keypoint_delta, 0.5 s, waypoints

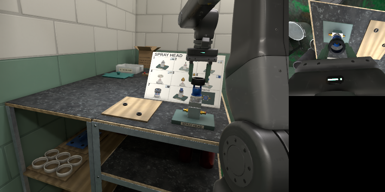R 224 140 707, 0 100 0, -99 0 12, 52. Base. Camera 1237, 1 30 96, 100 -3 0

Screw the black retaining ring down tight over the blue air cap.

R500512500492501500509500498 B500500500
